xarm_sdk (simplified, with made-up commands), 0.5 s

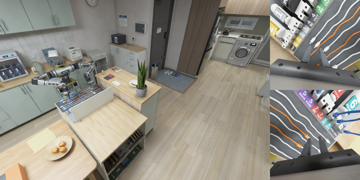R 493 -182 97, 25 -9 -96, 82 -51 26, 25. L 501 163 97, 23 5 -97, -88 -42 -23, 25. Base. Camera 1972 -505 1151, -53 60 -60, 75 66 0
right.set_servo_cartesian([492.8, -182.3, 96.8, 164.9, -3.0, 59.0])
right.set_gripper_position(190)
left.set_servo_cartesian([501.3, 163.3, 96.6, -166.9, -3.2, -65.0])
left.set_gripper_position(190)
base.move(0.0, 0.0, 0.0)

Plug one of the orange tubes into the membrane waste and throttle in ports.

right.set_servo_cartesian([456.5, -175.5, 83.8, 169.2, 15.6, 70.9])
left.set_servo_cartesian([466.5, 249.7, 83.4, -170.5, 15.7, -75.8])
base.move(0.2, 0.0, 0.0)
